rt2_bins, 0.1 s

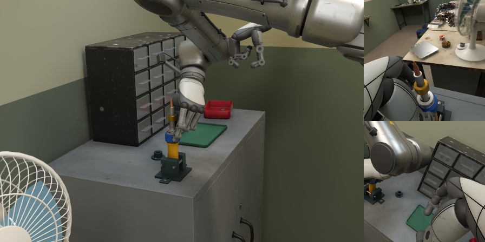R 492 -97 1139, -9 23 -97, 93 37 0, 16, tips 16 28 122, 18 74 124, 7 47 80, -11 43 71. L 551 168 1006, 25 30 -92, 78 -63 0, 18, tips 15 -28 134, 17 -74 135, 7 -49 68, -11 -47 60. Base. Camera -66 1000 1364, 55 -78 -30, -82 -57 -2

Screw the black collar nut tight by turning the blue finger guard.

0 128 128 128 128 128 128 215 128 128 128 128 128 128 128 128 128 128 128 128 128 129 128 128 128 85 249 127 128 128 128 128 128 128 128 128 128 128 128 128 128 128
